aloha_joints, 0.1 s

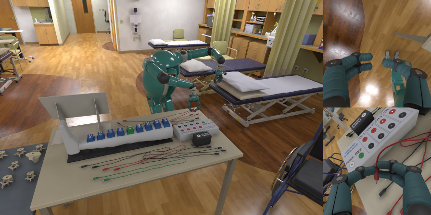R joints 91 39 -92 95 43 -93 -120, 579 -167 110, 58 -46 -67, -80 -48 -35, 2, tips 0 -11 129, 12 8 130, -12 9 130. L joints 84 85 -70 107 -82 85 -49, 443 343 196, 0 0 -100, 1 -100 0, 18, tips 0 18 129, 12 -17 131, -12 -17 131. Torso joints 472. Base. Camera 1408 -1298 912, -65 59 -49, 66 75 2
[1.465, 1.483, -1.219, 1.859, -1.432, 1.484, -0.848, 0.14, 0.000, 0.018, 0.129, 0.012, -0.017, 0.131, -0.012, -0.017, 0.131, 1.592, 0.677, -1.598, 1.662, 0.744, -1.627, -2.086, 0.01, 0.000, -0.011, 0.129, 0.012, 0.008, 0.130, -0.012, 0.009, 0.130, 0.472, 0.000, 0.000, 0.000]

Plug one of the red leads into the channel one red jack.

[1.465, 1.483, -1.219, 1.859, -1.431, 1.484, -0.849, 0.15, 0.000, 0.018, 0.129, 0.012, -0.017, 0.131, -0.012, -0.017, 0.131, 1.629, 0.633, -1.731, 1.592, 0.600, -1.645, -2.177, 0.00, 0.000, 0.006, 0.116, 0.012, -0.006, 0.122, -0.012, -0.006, 0.121, 0.472, 0.000, 0.000, 0.000]
